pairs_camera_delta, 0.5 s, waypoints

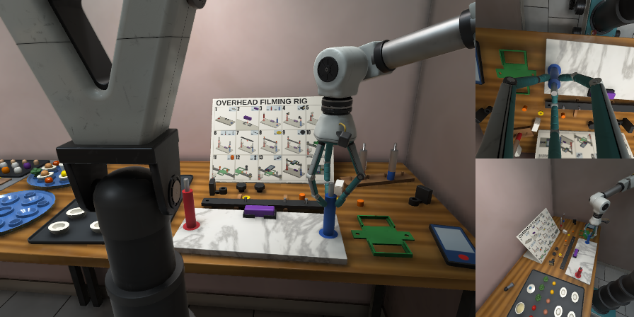R 210 95 696, 4 94 35, -82 -16 54, 20, tips 0 -17 199, 13 8 199, -15 8 199. Base. Camera 1253, -5 -93 -35

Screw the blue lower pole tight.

position x=+0 y=-1 z=+1 rotation rx=-1.5 ry=-32.7 rz=-12.5 grip=+6 thumb thumb_x=+0 thumb_y=-3 thumb_z=+0 index index_x=+3 index_y=+1 index_z=+0 middle middle_x=-3 middle_y=+2 middle_z=+0 | base forward=+0 left=+0 turn_left=+0.0
